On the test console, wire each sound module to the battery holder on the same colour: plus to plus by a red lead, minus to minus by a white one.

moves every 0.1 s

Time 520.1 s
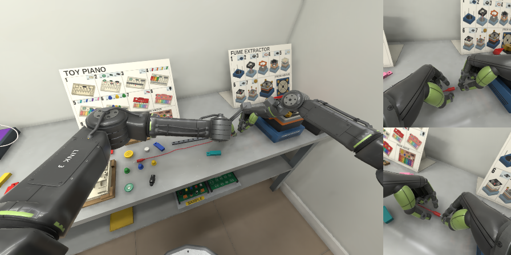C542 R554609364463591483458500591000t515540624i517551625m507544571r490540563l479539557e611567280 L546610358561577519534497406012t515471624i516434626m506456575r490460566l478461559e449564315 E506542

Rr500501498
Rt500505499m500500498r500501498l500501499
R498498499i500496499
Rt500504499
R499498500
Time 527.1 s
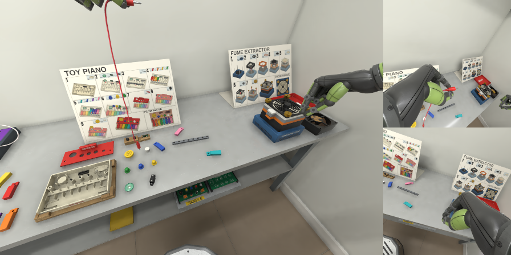C542 R582562331463593492478500598000t514541624i518552626m507544568r490541561l479540555e631550248 L468502335576564510512500401001t515465624i516444626m507455564r490457557l479458552e389531285 E506542

R500499499 L461481491500505500500
L463489490500504500500
L475494493
L490498497500501500500
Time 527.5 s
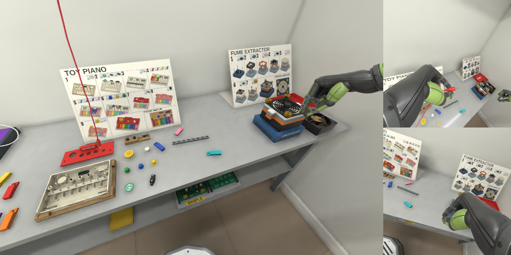C542 R582562331463593492478500598000t514541624i518552626m507544568r490541561l479540555e632550248 L453497332577564505507500400001t515465624i516444626m507455564r490457557l479458552e385532281 E506542

L499499499t501493498
Rt501503499
hold
Lr500501500
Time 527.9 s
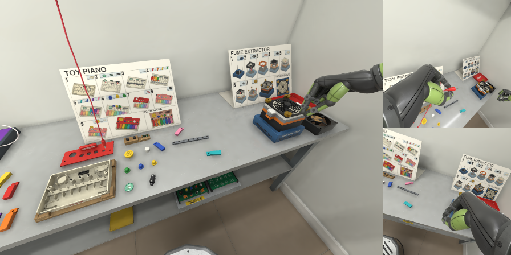C542 R582562331463593492478500598000t514541624i518552626m507544568r490541561l479540555e632550248 L453497332577564505506500400001t515465624i516444626m507455564r490457557l479458552e385532280 E506542

hold
B500501501
B499506502
B498512504
